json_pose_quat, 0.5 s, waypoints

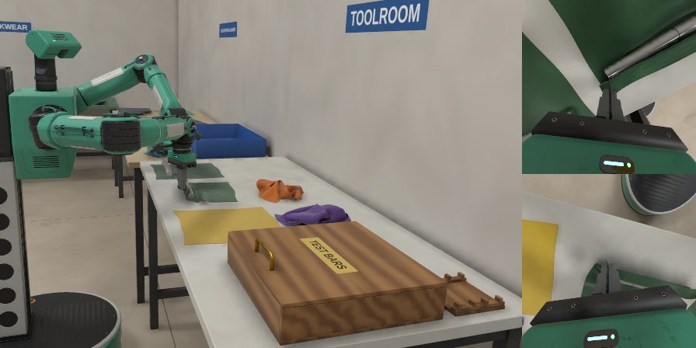R 494 -293 905, 0 1 -100, -40 92 0, 2. L 510 -82 906, 0 0 -100, -70 -72 0, 2. Base. Camera 200 -1978 1378, 32 92 -24, 95 -32 4
{"right": {"position": [0.494, -0.293, 0.905], "rotation": [0.002, -0.203, 0.979, 0.002], "gripper": 0.002}, "left": {"position": [0.510, -0.082, 0.906], "rotation": [0.000, -0.927, 0.375, -0.002], "gripper": 0.002}, "base": [0.000, 0.000, 0.000]}

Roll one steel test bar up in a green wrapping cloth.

{"right": {"position": [0.519, -0.297, 0.908], "gripper": 0.000}, "left": {"position": [0.522, -0.083, 0.906], "gripper": 0.000}}
